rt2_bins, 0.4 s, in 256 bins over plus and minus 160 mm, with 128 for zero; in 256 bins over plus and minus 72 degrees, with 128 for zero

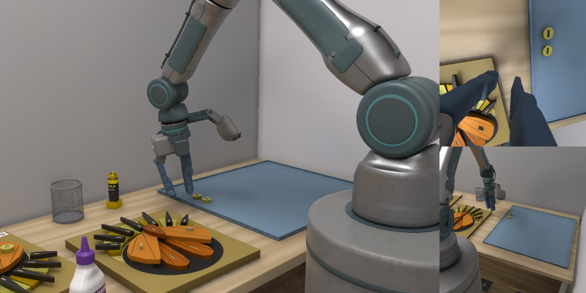R 531 178 77, -3 -16 -99, -16 -97 16, 28. Base. Camera -544 663 472, 86 -46 -24, -47 -88 0

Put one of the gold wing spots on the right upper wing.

0 181 80 112 127 128 107 175 128 128 128
